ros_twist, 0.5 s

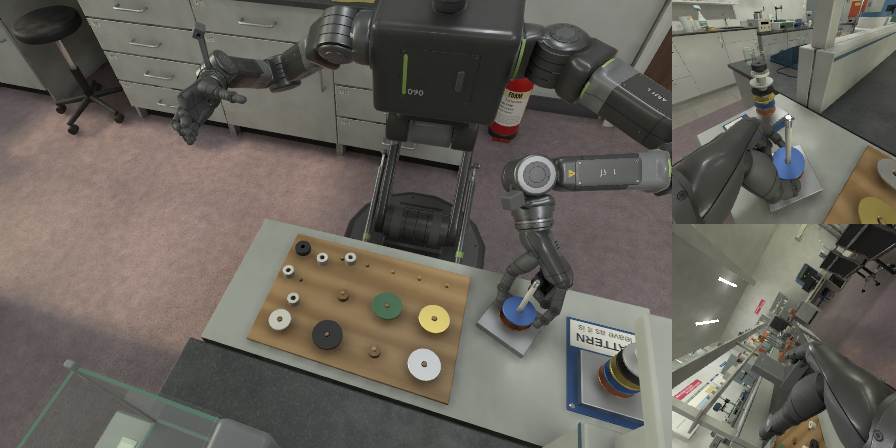R 377 -380 1045, 54 83 15, 83 -55 2, 96, tips 15 -12 123, 21 106 124, 4 106 125, -13 107 122, -28 104 102. L 536 217 856, 51 -26 -82, -48 -88 -2, 34, tips 15 -13 124, 15 -79 125, 6 -45 64, -10 -43 57, -22 -41 52. Base. Camera 925 40 1513, -58 -21 -78, -28 96 -5

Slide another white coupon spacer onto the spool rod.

right_twist: {linear: {x: 0.000, y: 0.000, z: 0.000}, angular: {x: 0.00, y: 0.00, z: 0.00}}
right_gripper: {position: 0.096}
right_thumb: {thumb_x: 0.000, thumb_y: 0.000, thumb_z: 0.000}
right_index: {index_x: 0.000, index_y: 0.000, index_z: 0.000}
right_middle: {middle_x: 0.000, middle_y: 0.000, middle_z: 0.000}
right_ring: {ring_x: 0.000, ring_y: 0.000, ring_z: 0.000}
right_little: {little_x: 0.000, little_y: 0.000, little_z: 0.000}
left_twist: {linear: {x: 0.000, y: 0.000, z: 0.000}, angular: {x: 0.00, y: 0.00, z: 0.00}}
left_gripper: {position: 0.041}
left_thumb: {thumb_x: 0.000, thumb_y: 0.009, thumb_z: 0.000}
left_index: {index_x: 0.000, index_y: -0.010, index_z: 0.000}
left_middle: {middle_x: 0.000, middle_y: 0.001, middle_z: 0.017}
left_ring: {ring_x: 0.000, ring_y: 0.007, ring_z: 0.010}
left_little: {little_x: 0.001, little_y: 0.002, little_z: 0.009}
cmd_vel: {linear: {x: 0.000, y: 0.000}, angular: {z: 0.000}}
